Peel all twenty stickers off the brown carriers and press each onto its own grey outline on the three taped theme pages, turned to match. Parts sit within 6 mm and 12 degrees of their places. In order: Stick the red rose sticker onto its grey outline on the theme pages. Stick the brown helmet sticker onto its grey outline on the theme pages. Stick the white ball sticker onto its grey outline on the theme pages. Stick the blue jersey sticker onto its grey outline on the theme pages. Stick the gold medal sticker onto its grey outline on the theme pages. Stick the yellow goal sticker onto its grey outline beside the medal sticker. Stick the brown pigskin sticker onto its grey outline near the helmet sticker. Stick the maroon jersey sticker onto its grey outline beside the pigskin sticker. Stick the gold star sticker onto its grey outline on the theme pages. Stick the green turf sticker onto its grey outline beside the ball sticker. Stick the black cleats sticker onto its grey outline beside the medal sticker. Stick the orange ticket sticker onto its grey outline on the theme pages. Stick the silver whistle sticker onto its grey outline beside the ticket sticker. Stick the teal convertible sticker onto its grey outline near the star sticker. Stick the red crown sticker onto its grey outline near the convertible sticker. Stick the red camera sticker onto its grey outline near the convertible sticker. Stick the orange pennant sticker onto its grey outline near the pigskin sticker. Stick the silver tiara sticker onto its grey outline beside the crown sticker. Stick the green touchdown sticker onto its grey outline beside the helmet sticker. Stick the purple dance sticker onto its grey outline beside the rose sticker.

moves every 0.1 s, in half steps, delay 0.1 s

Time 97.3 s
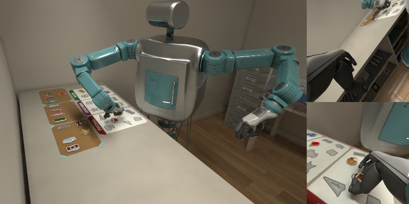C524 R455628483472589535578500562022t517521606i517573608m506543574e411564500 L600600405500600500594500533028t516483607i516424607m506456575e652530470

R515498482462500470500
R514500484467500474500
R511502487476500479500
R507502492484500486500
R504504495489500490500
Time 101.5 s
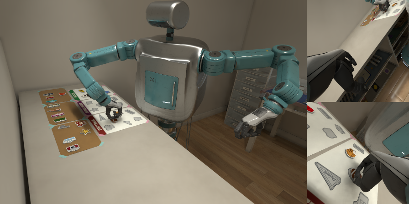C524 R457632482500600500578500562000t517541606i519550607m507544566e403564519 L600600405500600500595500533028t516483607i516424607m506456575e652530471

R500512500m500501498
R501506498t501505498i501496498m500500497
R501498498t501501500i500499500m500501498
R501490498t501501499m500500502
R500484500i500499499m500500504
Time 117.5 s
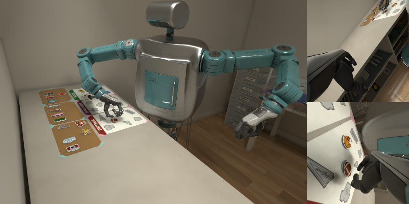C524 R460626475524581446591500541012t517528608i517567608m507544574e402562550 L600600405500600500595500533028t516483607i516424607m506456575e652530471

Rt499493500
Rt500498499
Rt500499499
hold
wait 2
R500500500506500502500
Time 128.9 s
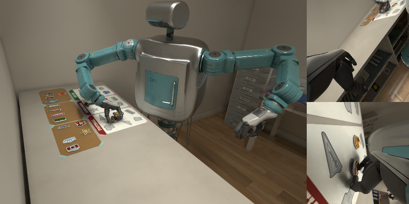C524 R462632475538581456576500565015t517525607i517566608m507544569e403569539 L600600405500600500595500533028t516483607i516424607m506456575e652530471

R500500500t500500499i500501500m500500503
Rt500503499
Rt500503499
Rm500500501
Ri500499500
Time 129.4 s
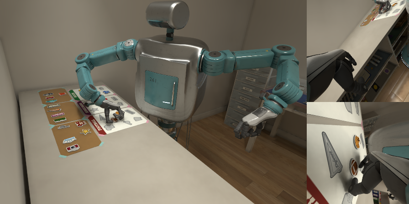C524 R462633475538581455576500565023t516521606i517573607m507543574e403569539 L600600405500600500594500533028t516483607i516424607m506456575e652530471

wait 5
R500498500
R500492500
R500486500
R500482500
R500480500502500501500
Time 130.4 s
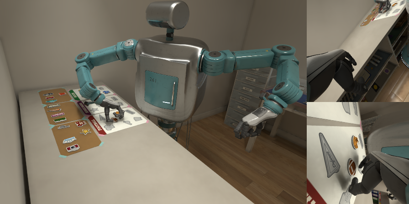C524 R462631475538581456576500565022t516521606i517573607m506543574e403568540 L600600405500600500594500533028t516483607i516424607m506456575e652530471

R501486498508500507500
R501492498518500515500
R501496498528500523500
R501496498534500529500
R501498498538500532500
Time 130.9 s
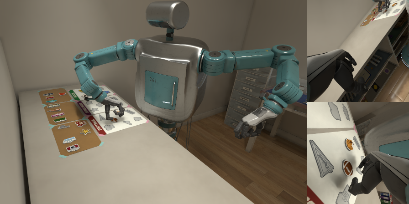C524 R462628475527591469576500565022t516521606i517573607m506543574e402567534 L600600405500600500594500533028t516483607i516424607m506456575e652530471

R501498498538500532500e510494423
R503500499533500528500
R503500499524500521500
R500500500516500514500
R500500500511500510500
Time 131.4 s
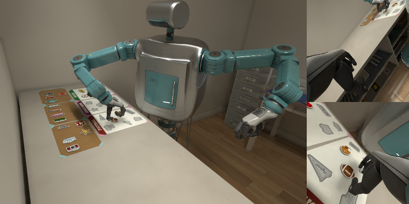C524 R461628476503600497576500565022t516521606i517573607m506543574e405566516 L600600405500600500595500533028t516483607i516424607m506456575e652530470

hold
hold
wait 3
R501500498t501505500i501495500
R501500496
R501502498i500495500
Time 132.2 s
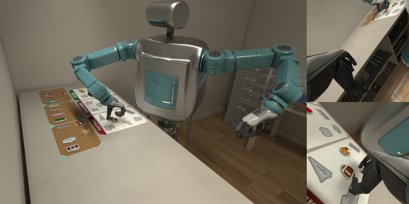C524 R461628476500600500576500565021t517522606i517572607m506543574e406566513 L600600405500600500594500533028t516483607i516424607m506456575e652530470

R502504501t500502500i500495500
R502506501i500496500
R500506500t500502500i501495500
R500506500t500503500i500495500
R500506500t500504500i500495500
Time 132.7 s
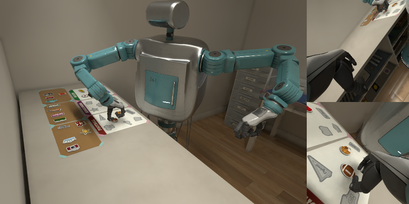C524 R461629476500600500576500565012t517526606i518564607m506543574e406567513 L600600405500600500594500533028t516483607i516424607m506456575e652530470

R500506500t500504500i500495500
R500506500t501504500i501495500
R500506500t501503500i501495500
R500504500t500503500i500495500
R500506500t500504500i500495500
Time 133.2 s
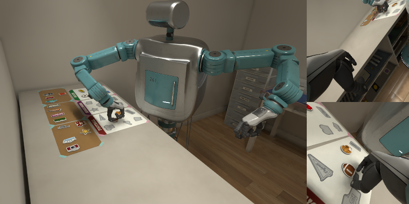C524 R461631476500600500576500565002t518533607i519556608m506543574e406568513 L600600405500600500594500533028t516483607i516424607m506456575e652530470

R500508500t500504500
R500512500t500504500
R500514500t500504500
R500510500i500499500
R500506500t500504500
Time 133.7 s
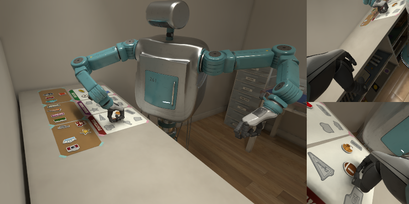C524 R461633476500600500576500565000t518538606i519552607m507543574e407569513 L600600405500600500594500533028t516483607i516424607m506456575e652530470

R498500499t500504500
R497492501t500504500
R489492513t500502499i500498499
R481496525t501505496i501494496m500500497
R483508519t501508494i502491494
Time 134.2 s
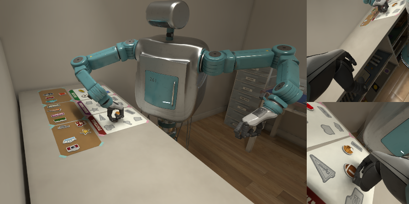C524 R460632478500600500576500565000t517540607i519552608m507543574e406568514 L600600405500600500595500533028t516483607i516424607m506456575e652530470

R494514506i502491495m500500497
R500510500m500500497
Rm500500497
R500498500t501507497i501494497m500500497
R497492501t500502499i500499500m500500497
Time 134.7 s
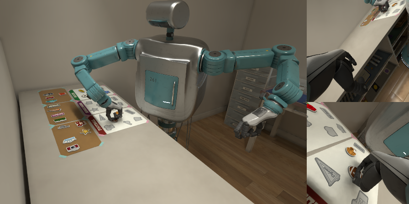C524 R458633479500600500576500565000t518540606i519550607m507543569e405568517 L600600405500600500594500533028t516483607i516424607m506456575e652530471

R489492513t500501499m500500497e491486514
R481496525i500500499m500501498
R483506517t500501499m500501500
R494514506
R500512500m500500502
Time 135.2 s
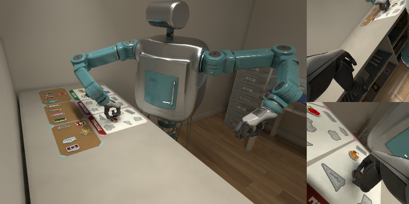C524 R455633483500600500576500565000t517540606i519552607m507544566e403566521 L600600405500600500595500533028t516483607i516424607m506456575e652530471

R500504500
R500498500t501504498i501496499
R500490500t501508496i501493497m500500499
R500482500m500500497
R500480500t501508496i501493496
R500488500m500500497
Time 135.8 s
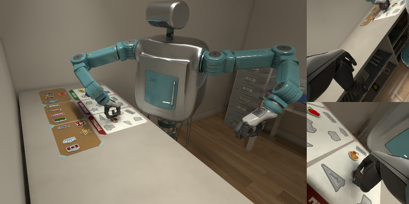C524 R455631483500600500576500565000t517540606i519550607m507544566e403565522 L600600405500600500595500533028t516483607i516424607m506456575e652530471

Rt501509496i501492496m500501498
Ri500493496
Rm500501499
R497498497t501505497i500495497m500500498
R477488488t500497501i499502499m500499501
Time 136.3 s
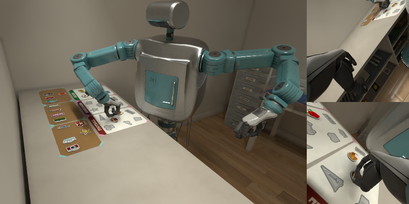C524 R455630483500600500576500565000t517541606i521550607m507545563e403565522 L600600405500600500594500533028t516483607i516424607m506456575e652530471

R451478477t498483503i498517503m499499506
R423478465t498474503i497529503m499499510
R404482454t498477501i496526502m500499509
R396490451t500487500m500500506
R398498452498500499500e503488473
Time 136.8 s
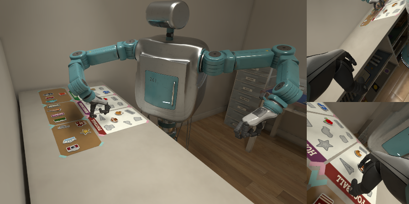C524 R437625474500600500576500565029t515516609i517578610m506543573e402562521 L600600405500600500594500533028t516483607i516424607m506456575e652530471

R413508459e505492468
R431512467
R453514477i500499500
R471512486
R487508494
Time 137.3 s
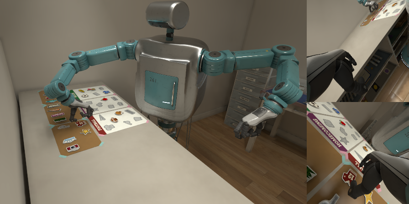C524 R418627465501600500576499565033t516514609i516580610m506544574e404561514 L600600405500600500594500533028t516483607i516424607m506456575e652530471

R496504499
R500502500502502501500
R500500500
R500500500500500500500
hold
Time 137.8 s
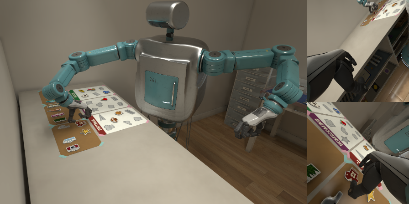C524 R417628465501600500577499564033t516514609i516580610m506544574e404561513 L600600405500600500594500533028t516483607i516424607m506456575e652530471

hold
R500510500499500502500
R500520500
R500524500
R500520500
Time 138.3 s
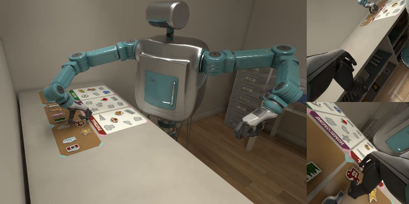C524 R417630465500600500576500565033t516514609i516580610m506544574e405562513 L600600405500600500594500533028t516483607i516424607m506456575e652530471

R500514500
R500512500
hold
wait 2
R500504500t501505498i501495498
R500506500
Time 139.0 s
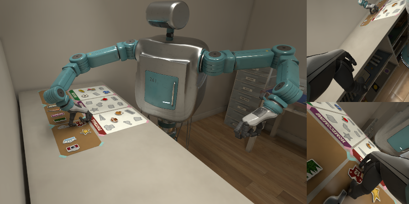C524 R417633465500600500576500565033t516514609i516580609m506544574e405564512 L600600405500600500594500533028t516483607i516424607m506456575e652530471

hold
R500504500t500499500
Rt499502499i500496499m500500499
Rt499503499m500500497
Rt500504499i501495499
Rm500500497
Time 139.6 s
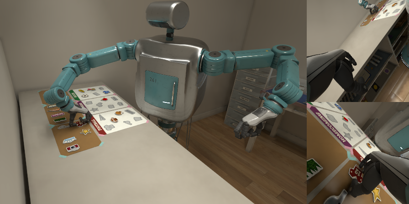C524 R417634465500600500576500565027t516518606i516575607m506544572e405564512 L600600405500600500595500533028t516483607i516424607m506456575e652530471

R500500500m500500498
R499498502m500500498
R499494502
R500490500
R500486500t500504499i500494499m500500498
R504484499t500505499i501493499
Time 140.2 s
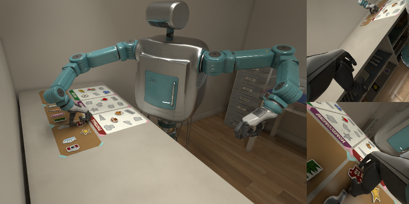C524 R417632465500600500576500565026t516518607i517575607m506544569e405563512 L600600405500600500595500533028t516483607i516424607m506456575e652530471

R524480498
R548476496500502500500t500507499i501492498m500500498
R575478492e499492497
R594482491500504500500t500508498i501491497m500500497e504496489
R603490491t500510497i501490497m500501498e508504482
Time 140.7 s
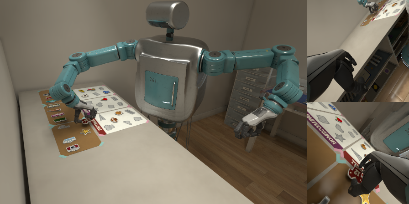C524 R427627464500600500577501564026t516518607i516574608m506544566e404562513 L600600405500600500594500533028t516483607i516424607m506456575e652530471

R600500493501504498500
R587508494m500501498
R568510494
R548512496
R530510498
